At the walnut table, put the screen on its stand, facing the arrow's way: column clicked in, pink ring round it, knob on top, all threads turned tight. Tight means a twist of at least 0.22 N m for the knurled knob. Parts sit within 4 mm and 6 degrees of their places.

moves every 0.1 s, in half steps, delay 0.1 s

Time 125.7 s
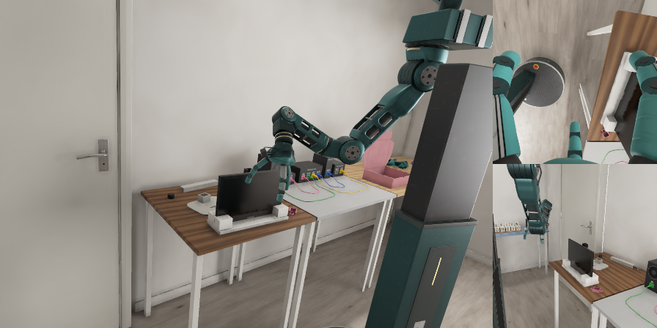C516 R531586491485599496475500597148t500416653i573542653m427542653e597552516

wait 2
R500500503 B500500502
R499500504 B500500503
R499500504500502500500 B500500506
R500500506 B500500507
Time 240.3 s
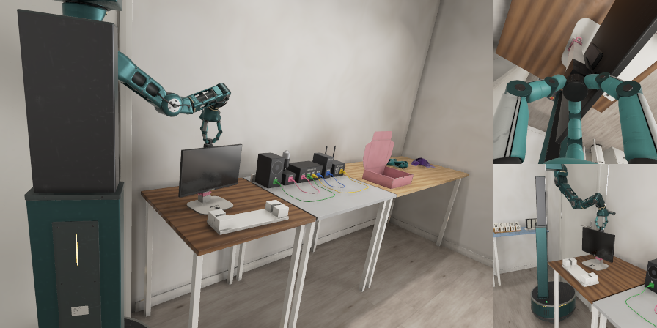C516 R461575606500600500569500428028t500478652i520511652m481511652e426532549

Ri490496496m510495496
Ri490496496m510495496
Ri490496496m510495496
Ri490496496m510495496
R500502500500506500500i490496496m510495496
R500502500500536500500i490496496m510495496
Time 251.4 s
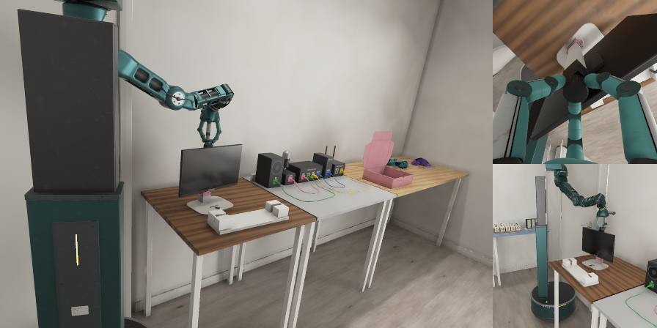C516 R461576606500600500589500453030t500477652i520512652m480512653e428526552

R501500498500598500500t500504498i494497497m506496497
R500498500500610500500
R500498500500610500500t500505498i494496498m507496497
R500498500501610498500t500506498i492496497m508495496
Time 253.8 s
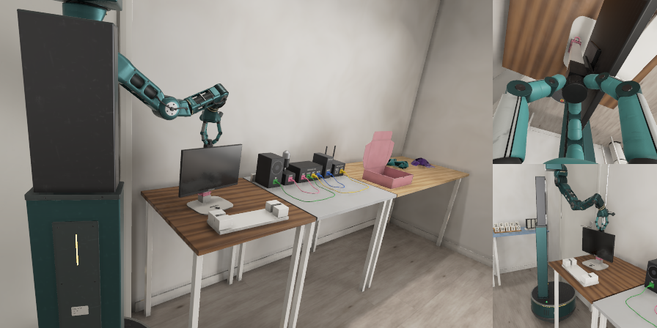C516 R462576606500600500538500407028t500477652i519511652m480511652e421540546

R500498500500608500500t500503499i496498499m504498499
R498498499501608498500t500499500i500500501m501500500
R498498499501586498500i501501500m499500500
R500498500501544498500t500498500i502501500m499501500
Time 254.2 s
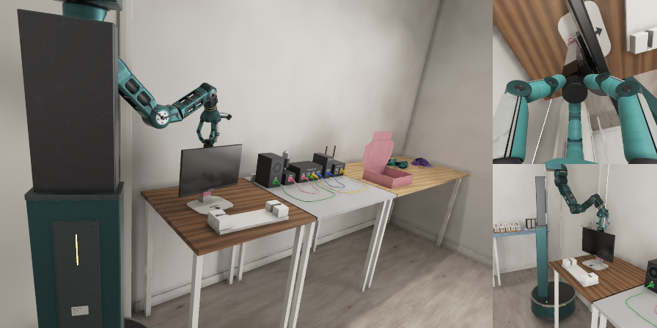C516 R462576606500600500462500408030t500477652i520512653m480512653e413546545

R500500500500486500500t500498500i502501499m498501499
R499500502500434500500t500497500i502501500m498501500
R500500500500402500500i502501500m498501500
R500500500500392500500t500498500m498501500
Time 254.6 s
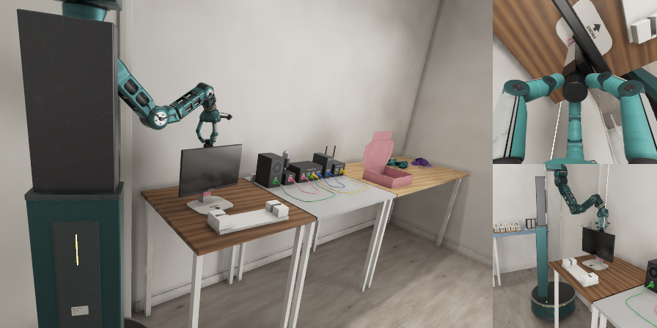C516 R461576606501600500481500402035t500474652i522513652m478513652e417544545

R500500500500390500500i502501500m498501500
R500500500500390500500t500499500
R500500500500392500500t500504500i496498500m504498500
R500500500500392500500i496498500m504498500
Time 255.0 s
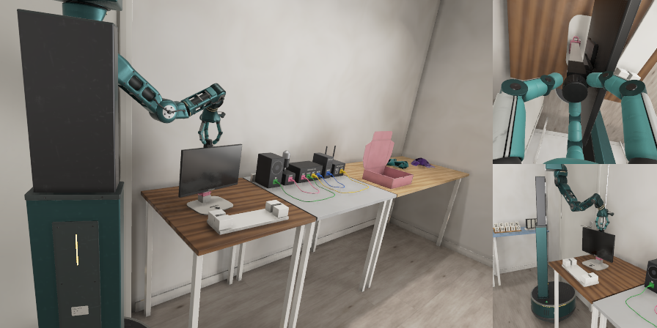C516 R461576606501600500558500418039t500472652i524514652m476514652e425533549

R500498500500414500500t500504500
R499498502502456501500t500501500
Rt500503499i495497498m505497498
Rt500504499i494497498
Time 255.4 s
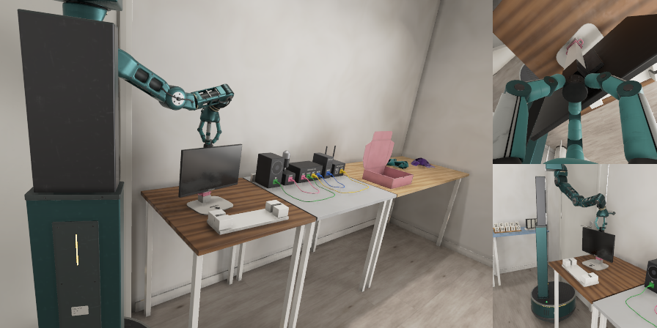C516 R461576606500600501590500456031t500476652i521512652m479512652e429525553

Rt500502499i496498498m504498498
R500498500498526499500t500503499i494497498m505497498
R500500500498568499500t500504498i493496497m506497497
R500500500500598500500
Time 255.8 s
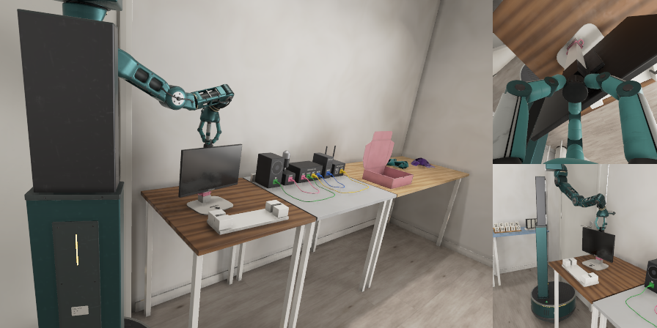C516 R461576606501600500583500444029t500477652i520512652m480511652e427530551

R500498497502608501500
R498498499502610501500t500505498i493496497m507496497
R500498500500610500500i492495496m508495496
R500498500500608500500t500503499i496498498m504498498
